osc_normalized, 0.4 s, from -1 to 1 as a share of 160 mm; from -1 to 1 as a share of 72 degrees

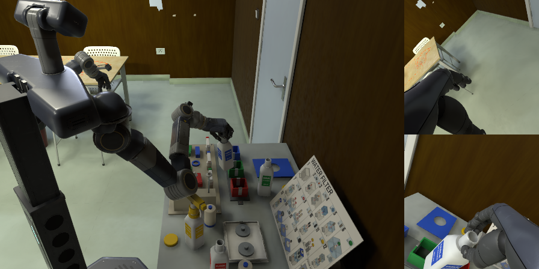R 593 -193 263, 37 -9 -92, 73 -59 35, 19, tips 16 29 124, 24 63 125, 7 63 124, -10 43 56, -22 41 51. L 412 500 313, 0 0 -100, -79 -62 0, 96, tips 15 12 123, 21 -106 124, 4 -106 125, -13 -107 122, -28 -104 102. Base. Camera -259 -938 986, 59 61 -53, 72 -70 0

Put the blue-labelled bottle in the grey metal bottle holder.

[0.001, -0.015, -0.003, 0.000, 0.000, 0.000, 0.92, 0.000, 0.000, 0.000, 0.000, 0.000, 0.000, 0.000, 0.000, 0.000, 0.000, 0.000, 0.000, 0.000, 0.000, 0.000, -0.002, -0.014, 0.007, 0.000, 0.000, 0.000, -1.00, 0.000, 0.000, 0.000, 0.000, 0.000, 0.000, 0.000, 0.000, 0.000, 0.000, 0.000, 0.000, 0.000, 0.000, 0.000, 0.101, 0.180, -0.027]
